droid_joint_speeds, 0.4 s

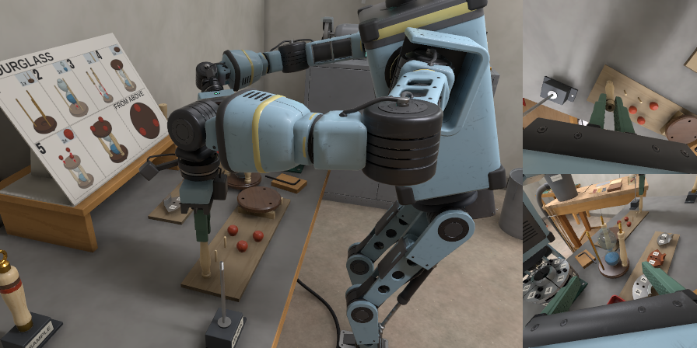R joints 95 13 -83 52 -42 84 -94, 514 17 131, -51 72 -47, 81 58 0, 110. L joints 117 83 -102 100 -90 85 -154, 419 516 118, 1 0 -100, 15 -99 0, 15. Torso joints 461. Base. Camera 198 1089 559, 17 -87 -47, -98 -20 1

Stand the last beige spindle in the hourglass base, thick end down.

[0.00, 0.00, 0.00, 0.00, 0.00, 0.00, 0.00, 0.00, 0.13, 0.00, 0.17, 0.05, 0.07, 0.28, 0.10, 0.92, 0.000, 0.000, 0.000, 0.000]
